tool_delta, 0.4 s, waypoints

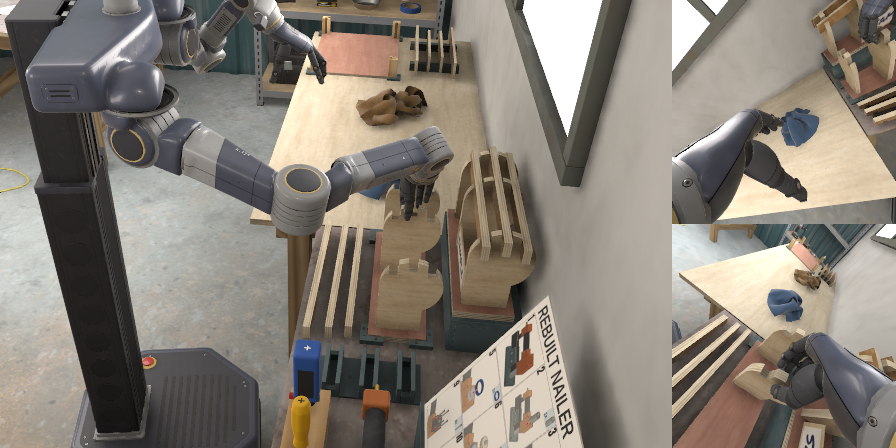R 182 853 1254, -2 100 -2, 2 2 100, 27, tips 15 25 125, 21 66 125, 5 66 125, -12 64 121, -27 67 109. L -71 712 1595, 0 100 0, -100 0 -10, 96, tips 15 12 123, 21 -106 124, 4 -106 125, -13 -107 122, -28 -104 102. Base. Camera 1816, 2 58 81, 100 -3 0

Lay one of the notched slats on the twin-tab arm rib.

R501499458500500500500t500501500i500501500m500501500r499504501l500501500 L500500500500500500500 B500500501
